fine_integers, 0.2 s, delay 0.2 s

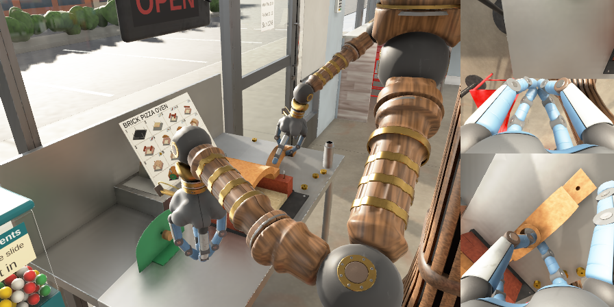R 578 -367 83, 25 1 -97, -97 -5 -25, 3, tips 0 -11 178, 139 0 164, 0 11 178, -137 0 164. L 452 478 200, 0 0 -100, 71 -71 0, 5, tips 0 12 179, 13 0 180, 0 -12 179, -14 0 180. Base. Camera 31 1024 787, 47 -77 -43, -86 -50 -4
57833,-36692,8289,-21327,20362,-2630,283,0,-1106,17796,13868,-33,16369,-5,1138,17832,-13736,10,16415,45184,47751,19970,29001,12008,-28,508,0,1230,17926,1294,-1,17963,-26,-1237,17902,-1358,12,17991,0,0,0

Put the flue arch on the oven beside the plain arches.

57827,-36682,12087,-21309,20338,-2672,0,0,1426,15929,12565,-35,17246,-6,-2527,14892,-12413,10,17300,45158,47734,19990,28997,12006,-14,402,0,1166,17892,1187,20,17914,51,-1203,17876,-1214,-8,17930,-1,-2,0
